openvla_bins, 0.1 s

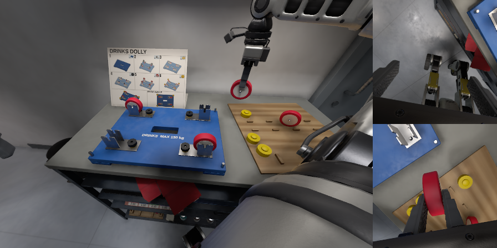R 209 -154 458, 1 75 66, 40 -61 68, 24. L -326 60 162, 0 74 67, 83 -37 42, 110. Base. Head -34 42. Camera 1260, 0 -74 -67

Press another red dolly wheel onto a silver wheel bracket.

108 127 129 129 121 122 1 128 128 128 128 128 128 255 128 128 128 128 128
